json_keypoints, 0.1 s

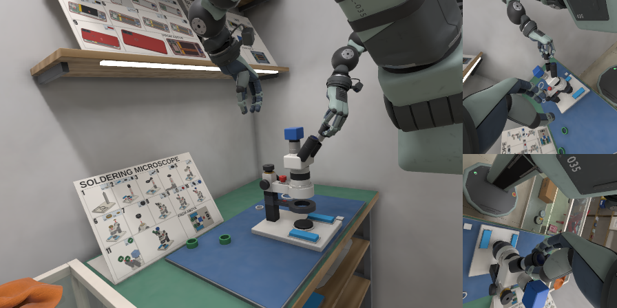R 324 -55 328, 58 0 -81, -58 70 -42, 23, tips 13 19 105, 21 54 106, 5 55 105, -8 36 47. L 396 199 414, 0 -1 -100, -8 100 -1, 30, tips 12 -18 105, 20 -60 105, 5 -61 105, -9 -34 55. Base. Camera 41 677 420, 65 -74 -18, -76 -65 -11
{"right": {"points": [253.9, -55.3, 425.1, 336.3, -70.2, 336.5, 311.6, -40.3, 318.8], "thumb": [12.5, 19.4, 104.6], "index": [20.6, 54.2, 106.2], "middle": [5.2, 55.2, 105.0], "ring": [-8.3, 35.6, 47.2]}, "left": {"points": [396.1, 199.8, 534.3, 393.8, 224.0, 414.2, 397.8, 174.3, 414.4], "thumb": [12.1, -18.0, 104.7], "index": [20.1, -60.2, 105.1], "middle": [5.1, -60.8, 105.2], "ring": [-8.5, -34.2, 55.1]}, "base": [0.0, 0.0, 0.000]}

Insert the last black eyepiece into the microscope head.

{"right": {"points": [256.7, -51.6, 421.4, 333.6, -63.6, 328.9, 317.3, -43.8, 317.1], "thumb": [15.1, 38.2, 99.6], "index": [18.6, 43.0, 102.9], "middle": [5.0, 48.4, 102.4], "ring": [-8.3, 35.7, 47.2]}, "left": {"points": [396.0, 199.7, 534.3, 393.7, 224.0, 414.2, 397.8, 174.2, 414.5], "thumb": [12.3, -18.0, 104.7], "index": [20.2, -60.0, 105.0], "middle": [4.6, -60.6, 105.2], "ring": [-8.5, -34.2, 55.2]}, "base": [0.1, 0.0, 0.000]}
